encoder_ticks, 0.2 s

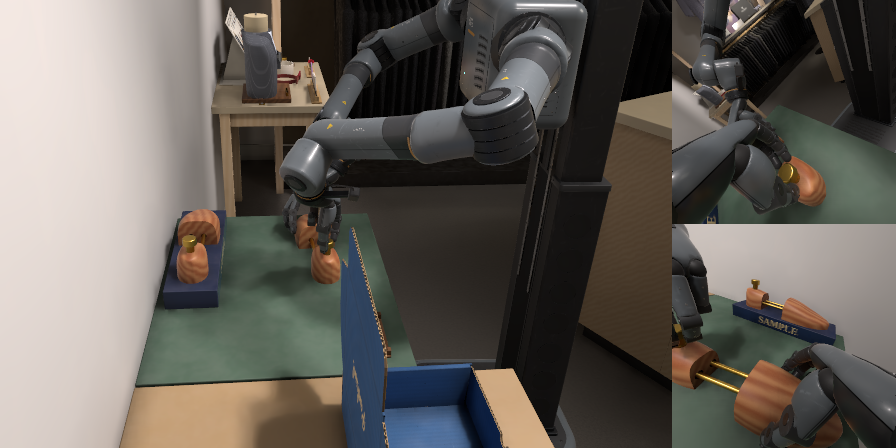R joints 49 45 -76 104 -155 42 -90, 464 42 29, -6 42 -91, 99 14 -1, 76, tips 17 1 124, 28 93 125, 6 94 125, -17 92 121. L joints 41 76 -60 113 112 -59 -74, 439 211 85, 0 1 -100, 26 97 1, 30, tips 17 -23 123, 26 -70 125, 6 -70 125, -13 -40 63. Torso joints 714. Base. Camera 475 1337 703, -4 -89 -46, -100 4 2
2605,2560,1183,3233,288,2531,1024,76,17,1,124,28,93,125,6,94,125,-17,92,121,2516,2912,1366,3333,3317,1380,1211,30,17,-23,123,26,-70,125,6,-70,125,-13,-40,63,714,0,0,2048

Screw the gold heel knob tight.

2603,2557,1182,3230,286,2529,1025,61,20,36,121,30,74,125,5,83,124,-21,87,121,2477,2998,1334,3439,3197,1600,1513,30,17,-24,124,25,-69,124,6,-70,124,-13,-40,66,715,0,0,2048
